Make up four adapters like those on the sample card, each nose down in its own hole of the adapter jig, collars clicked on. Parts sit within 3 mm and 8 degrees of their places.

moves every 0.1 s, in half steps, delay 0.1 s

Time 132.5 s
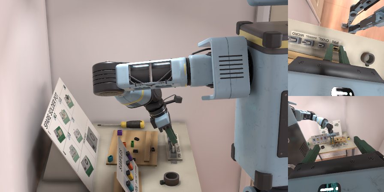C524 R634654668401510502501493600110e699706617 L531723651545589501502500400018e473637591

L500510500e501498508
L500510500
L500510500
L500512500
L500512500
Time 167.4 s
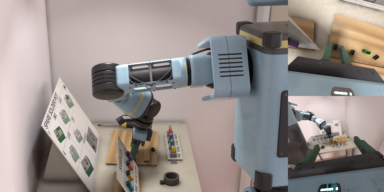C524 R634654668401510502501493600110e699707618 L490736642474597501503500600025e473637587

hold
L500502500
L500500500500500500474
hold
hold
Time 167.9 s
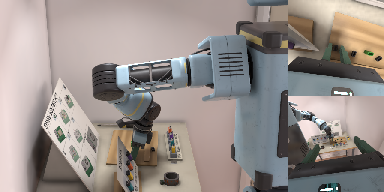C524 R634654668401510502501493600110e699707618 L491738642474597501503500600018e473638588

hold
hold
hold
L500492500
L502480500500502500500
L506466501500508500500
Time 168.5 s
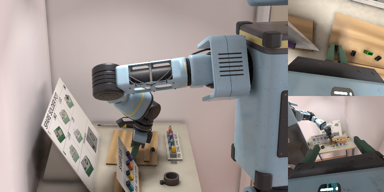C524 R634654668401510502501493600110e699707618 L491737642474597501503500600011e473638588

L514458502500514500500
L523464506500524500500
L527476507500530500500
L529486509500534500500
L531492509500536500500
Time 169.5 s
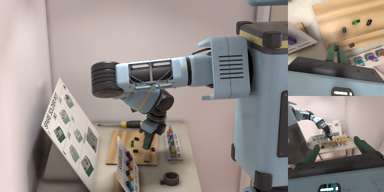C524 R634654668401510502501493600110e699706617 L505726646478596516557500582011e473635586

L532496505498536500500
L531494509500536500500
L531494509500534498500
L531496507500534498500
L531496507500534500500
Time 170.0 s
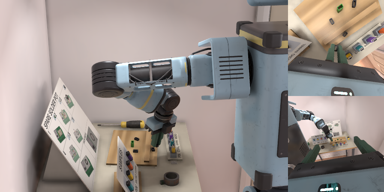C524 R634654668401510502501493600110e699706617 L514725648485597521581500558011e473636588

L531496507500534500500
L531494507500536500500
L531494507500536500500
L531496509500534500500
L531496509500534500500
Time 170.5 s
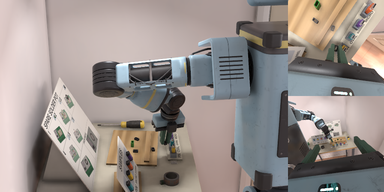C524 R634654668401510502501493600110e699706617 L522723650492597525595500531011e473637590

L529498507500534500500
L526502504500528500500
L522504504498522500500e501498518
L513506504498516500500
L508508503500510500500
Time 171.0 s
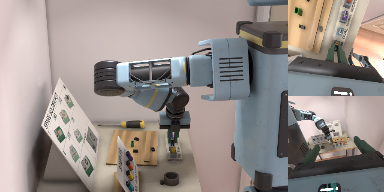C524 R634654668401510502501493600110e699706617 L529724652499597526600500504011e474638595

hold
L502502500
hold
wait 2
L500502502500500498500
L500504502501500496500
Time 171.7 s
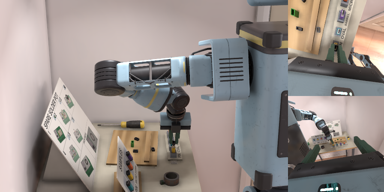C524 R634654668401510502501493600110e699706617 L530725652499597526600500502011e474638596

L500506502
L500508500
L500506500
L500504500
L500504500
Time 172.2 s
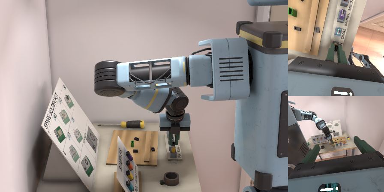C524 R634654668401510502501493600110e699706617 L530726652501597526600499502011e474638596

L500506500
L500508500
L500510500
L500512500
L500506500
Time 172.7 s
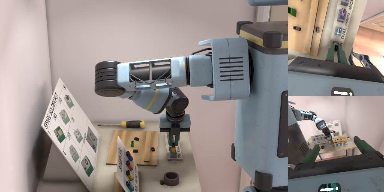C524 R634654668401510502501494600110e699706617 L530727652501597526600499502011e474639596

hold
hold
hold
L500508500
L500512500
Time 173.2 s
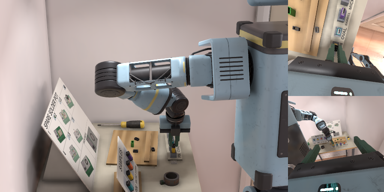C524 R634654668401510502501493600110e699706617 L530728652501596526600499502011e474639596

L498516498
L498520498
L498524498
L498526498
hold
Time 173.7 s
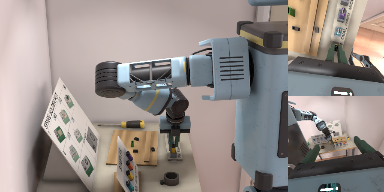C524 R634654667401510502501493600110e699706617 L530728652501596527600499502011e474639596

L498526498
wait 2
L498520498
L498514498
L498508498
L498502500
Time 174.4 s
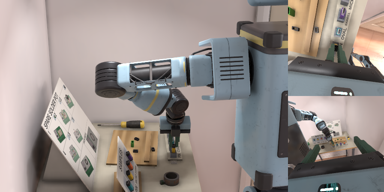C524 R634654668401510502501494600110e699706617 L530728652501596527600499502011e474640597

L498498500
L500494500
L500492500
hold
hold
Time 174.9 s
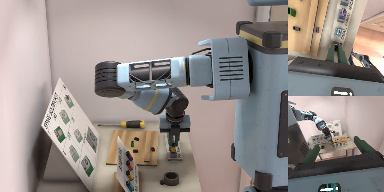C524 R634654668401510502501493600110e699706617 L530727652501597526600499502011e474639596

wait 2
L500506498
L500510498
L500510498
L500506498500500500513
hold
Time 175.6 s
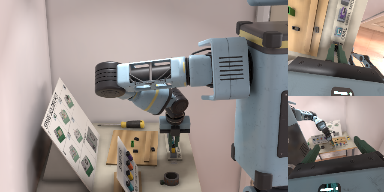C524 R634654668401510502501493600110e699706617 L530728652501596526600499502011e474640596

hold
hold
hold
L500492500
L498484502
L485474504502502500500
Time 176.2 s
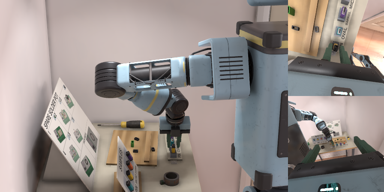C524 R634654668401510502501493600110e699706617 L530728652501596526600499502024e474639596

L466470506504502501504
L441480512508504499500
L422494517512506500500
L414498518514508500500
L412500517514508500505
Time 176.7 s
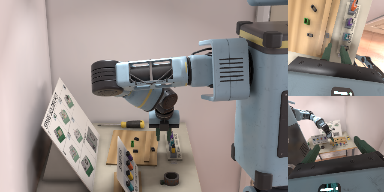C524 R634654668401510502501493600110e699706617 L518723655502595532600499499028e473634585

L412504517514506498500
L418510516512506500500
L439524512510506502500
L462538508
L481534505502500498500
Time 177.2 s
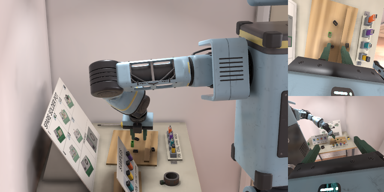C524 R634654668401510502501493600110e699706617 L496725659504590543600499492033e473631576

L494522501
L500512498
hold
hold
hold
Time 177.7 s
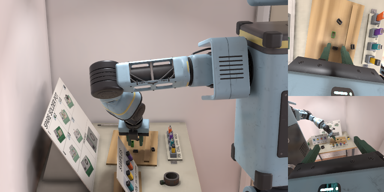C524 R634654668401510502501493600110e699706617 L494731660505590544600499492033e473632578

hold
L500508502
L500516502502502502500
L502522500
L500524498500500500500
L500522500
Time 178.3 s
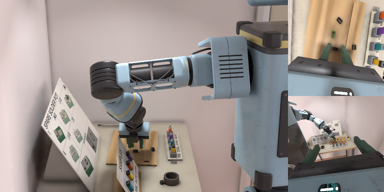C524 R634654668401510502501493600110e699706617 L494735660504589545600500491033e473634580

L500516500
L500508500
hold
hold
L500500500500500500477
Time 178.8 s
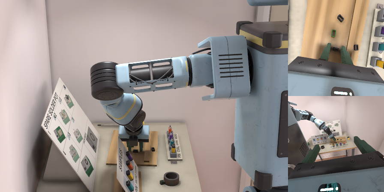C524 R634654668401510502501493600110e699706617 L494737660504589544600499491033e473635582

hold
hold
hold
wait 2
L500492500
L502480500500498500500
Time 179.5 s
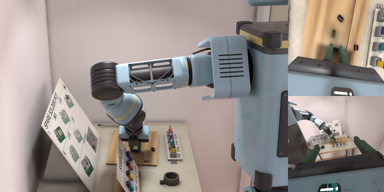C524 R634654668401510502501493600110e699706617 L494737660504589544600499491018e473635582

L506468501500492500500
L512462500500484500500
L518468501500474500500
L522478504500468500500
L524486504500466500500
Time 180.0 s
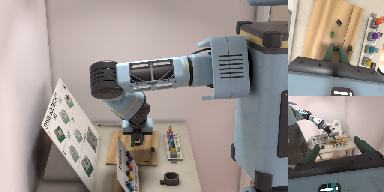C524 R634654668401510502501493600110e699706617 L496729660499589545600499504018e473633579

L526492504500466500500
L526494504500464500500
L524494504500464500500e502510537
L524494504500464500500
L526494504500466500500
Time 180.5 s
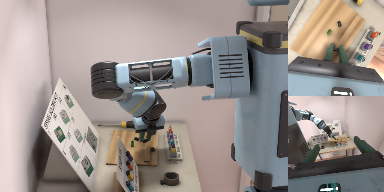C524 R634654668401510502501493600110e699706617 L503727661485590542593499536018e473635586

L526498502498466500500
L526496502500464502500
L526496502500464502500
L526494504500464500500
L526494504498464500500
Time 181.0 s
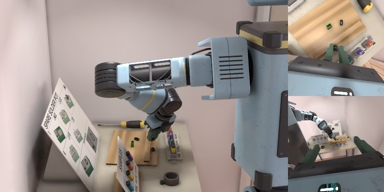C524 R634654668401510502501493600110e699706617 L510725662471589534576500565018e475640597

L526496502498466500500
L524496502500466500500
L524496504500466500500
L526496504500464500500e518514548
L526496504500464500500
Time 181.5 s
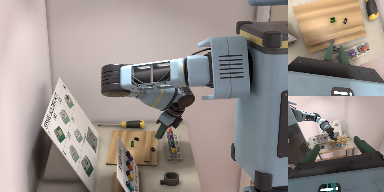C524 R634654668401510502501493600110e699706617 L517724663462590522550500587018e479645609

L526494504500466500500
L526494502500466500500
L524498502500464500500
L524500502498466500500
L520502503498472500500
